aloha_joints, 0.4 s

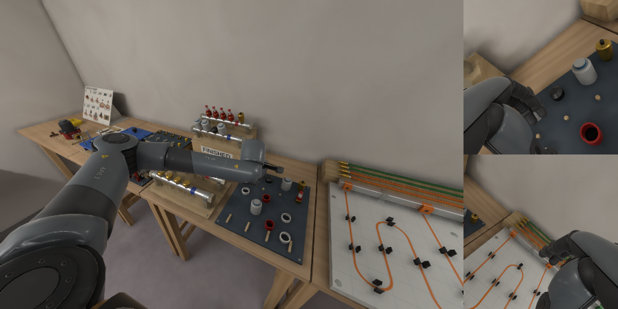R joints 74 138 -42 134 121 -68 27, 402 -364 403, -1 0 -100, 100 0 -1, 96, tips 17 -13 122, 29 106 123, 6 107 125, -18 107 121. L joints 74 60 -81 114 49 -67 79, 609 101 113, -3 1 -100, -100 2 3, 43, tips 17 -17 123, 26 -77 124, 6 -77 124, -13 -40 66. Torso joints 666. Base. Head 22 36. Camera 132 33 577, 75 30 -58, 37 -93 0
[1.286, 1.050, -1.410, 1.981, 0.852, -1.169, 1.377, 0.45, 0.017, -0.017, 0.123, 0.026, -0.077, 0.124, 0.006, -0.077, 0.124, -0.013, -0.040, 0.066, 1.298, 2.413, -0.733, 2.333, 2.115, -1.190, 0.467, 1.00, 0.017, -0.013, 0.122, 0.029, 0.106, 0.123, 0.006, 0.107, 0.125, -0.018, 0.107, 0.121, 0.666, 0.000, 0.000, 0.000, 0.384, 0.621]

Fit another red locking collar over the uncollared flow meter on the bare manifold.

[1.268, 0.933, -1.443, 1.928, 0.758, -1.154, 1.417, 0.45, 0.017, -0.016, 0.123, 0.026, -0.077, 0.124, 0.006, -0.077, 0.124, -0.013, -0.041, 0.066, 1.298, 2.413, -0.733, 2.334, 2.115, -1.189, 0.468, 1.00, 0.017, -0.013, 0.122, 0.029, 0.106, 0.124, 0.006, 0.107, 0.125, -0.018, 0.107, 0.121, 0.666, 0.000, 0.000, 0.000, 0.384, 0.621]
